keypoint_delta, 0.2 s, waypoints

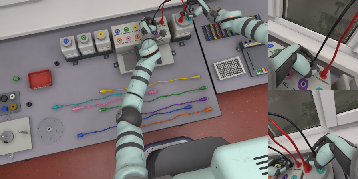R 213 905 590, -89 44 -4, -3 3 100, 5, tips 14 27 90, 15 52 92, 5 36 62. L 91 961 575, 56 44 70, 79 -2 -62, 0, tips 16 -32 89, 16 -45 91, 6 -38 52. Base. Camera 1801, 0 97 26, 100 0 0

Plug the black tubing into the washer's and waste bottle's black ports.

R499502502500500504501500495t500500500i500500500m500500500 L500503501501500500501501500t500490496i502509495m500500500 B500500500
